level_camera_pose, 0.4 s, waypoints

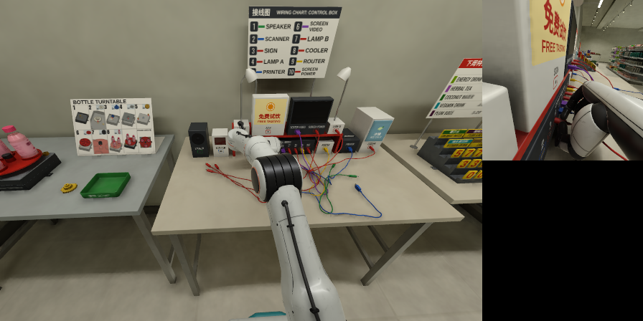R 163 588 856, 19 83 53, 97 -22 -1, 0, tips 22 52 154, 26 78 157, 9 64 89, -15 61 80, -31 60 72. Base. Head -3 37. Camera 622, 0 60 80, 100 0 0
R541647464519583553597478499000t500500500i500500500m500500500r500500500l500500500 B500500500 E500500

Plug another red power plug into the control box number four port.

R541647465t503516492i503485491r501500499l501500500
